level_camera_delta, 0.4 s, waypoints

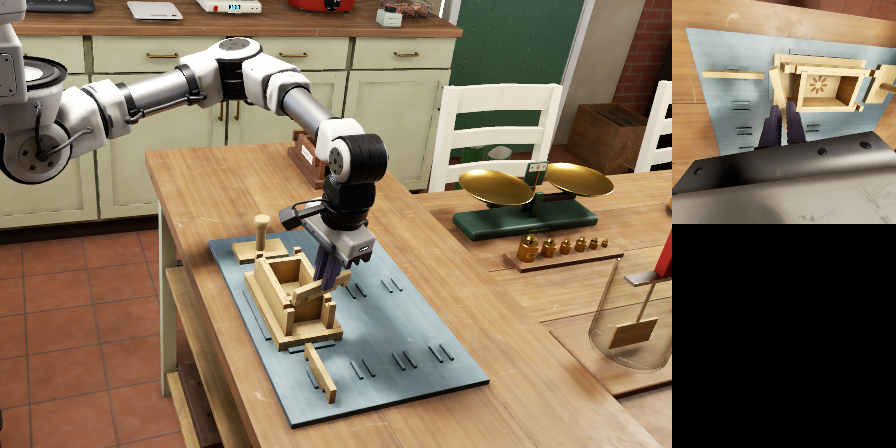R 53 604 869, -10 99 13, -63 -16 76, 9. Base. Camera 748, 6 50 86, 99 -12 0

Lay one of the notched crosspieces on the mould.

R484521513505533503491 B500500500
